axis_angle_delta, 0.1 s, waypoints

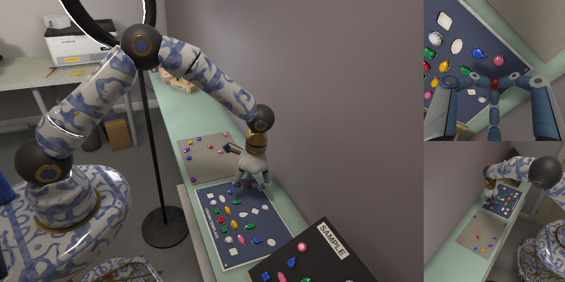R 508 -255 874, -1 0 -100, 97 -26 -1, 16, tips 0 -16 132, 14 8 132, -13 8 132. Base. Camera 43 -568 1467, 55 58 -60, 73 -68 1

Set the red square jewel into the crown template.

position: -4.2 -6.1 -0.3; rotation: 0.00 -0.01 -1.00 9.8; gripper: 0.1; thumb: 0.0 0.3 -0.1; index: -0.4 -0.3 -0.2; middle: 0.4 -0.3 -0.2
base: 0.0 0.0 0.0
